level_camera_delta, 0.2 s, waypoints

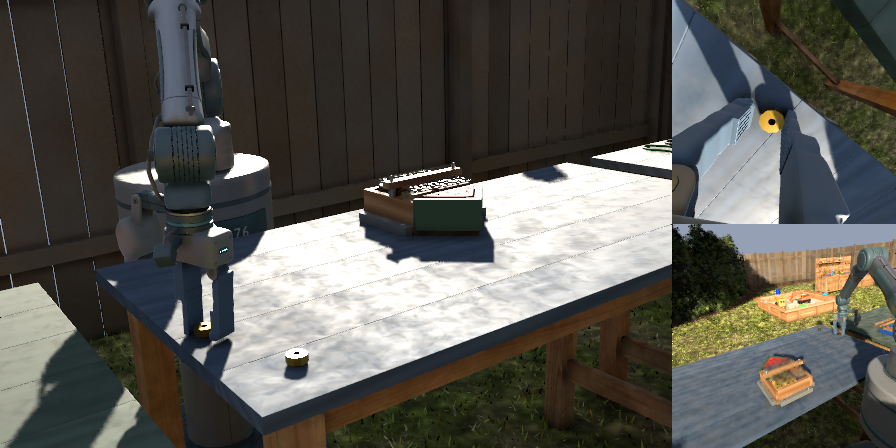R -222 417 972, -5 100 3, -83 -6 56, 38. Base. Camera 1191, -1 28 96, 100 5 0

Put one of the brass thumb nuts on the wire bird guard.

R501500500500500500462 B500500500
